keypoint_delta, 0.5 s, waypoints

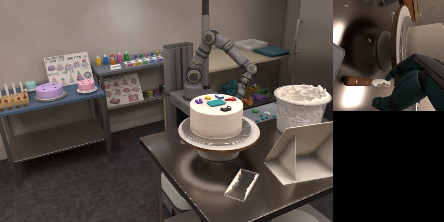R 366 754 1719, -55 83 8, -15 -1 -99, 23, tips 12 15 104, 13 64 105, 5 37 62. Base. Camera 895, -2 42 91, 100 4 0

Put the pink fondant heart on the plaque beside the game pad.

R523577542511501521498501515t500500500m500500500
